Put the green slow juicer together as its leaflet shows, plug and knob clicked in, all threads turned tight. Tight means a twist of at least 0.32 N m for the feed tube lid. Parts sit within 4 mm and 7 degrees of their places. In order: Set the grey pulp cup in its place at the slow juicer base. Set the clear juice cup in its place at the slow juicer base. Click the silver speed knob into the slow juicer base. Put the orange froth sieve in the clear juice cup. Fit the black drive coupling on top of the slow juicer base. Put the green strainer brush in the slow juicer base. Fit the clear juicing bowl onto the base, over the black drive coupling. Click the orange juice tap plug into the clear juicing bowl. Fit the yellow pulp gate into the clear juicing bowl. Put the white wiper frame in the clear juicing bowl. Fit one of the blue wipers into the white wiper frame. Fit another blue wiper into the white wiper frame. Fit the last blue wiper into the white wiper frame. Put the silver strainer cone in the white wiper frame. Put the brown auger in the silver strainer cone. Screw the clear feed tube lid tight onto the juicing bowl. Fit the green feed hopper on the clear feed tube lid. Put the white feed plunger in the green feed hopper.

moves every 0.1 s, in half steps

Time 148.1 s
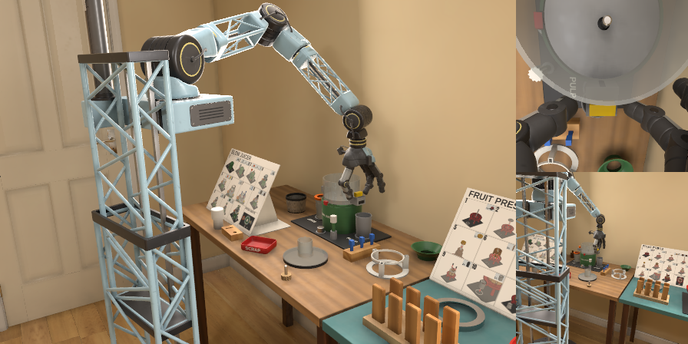C515 R588632668504599510587492549055t500459675i530589678m500537678r470588678e511481693

Rm500507500
Rm500505500
hold
Rt500501500
hold
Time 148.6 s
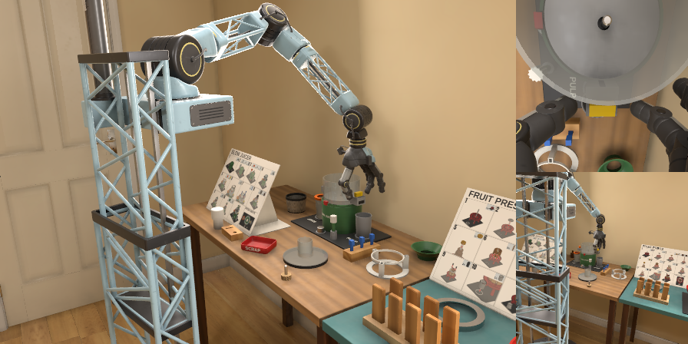C515 R588631668504599510587492549062t500459675i530589678m500544678r470588678e511481693

hold
hold
hold
hold
hold
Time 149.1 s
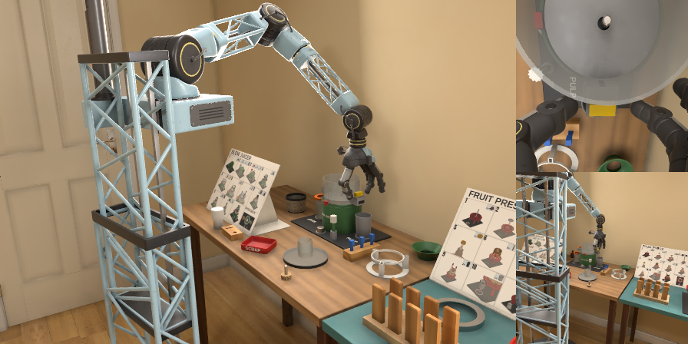C515 R588631668504599510587492549061t500460675i530589678m500544678r470588678e511481693

hold
hold
hold
R500496500t500499500
R500480500e493490503
